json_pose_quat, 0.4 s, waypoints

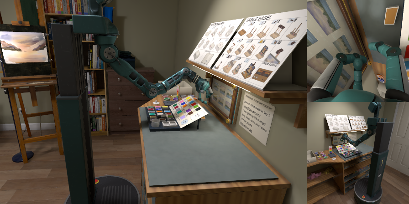R 735 98 973, 59 6 -80, -53 78 -33, 21, tips 0 15 133, 33 19 153, 2 -1 113. Base. Camera 196 -1091 1361, 12 94 -32, 99 -12 3
{"arm": {"position": [0.735, 0.098, 0.973], "rotation": [0.306, -0.325, 0.892, -0.076], "gripper": 0.021, "thumb": [0.000, 0.015, 0.133], "index": [0.033, 0.019, 0.153], "middle": [0.002, -0.001, 0.113]}, "base": [0.000, 0.000, 0.000]}

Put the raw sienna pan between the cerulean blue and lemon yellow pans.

{"arm": {"position": [0.740, 0.075, 0.944], "rotation": [0.176, -0.538, 0.811, -0.146], "gripper": 0.029, "thumb": [0.000, 0.026, 0.121], "index": [0.033, 0.019, 0.152], "middle": [-0.003, 0.002, 0.119]}, "base": [0.000, 0.000, -0.001]}
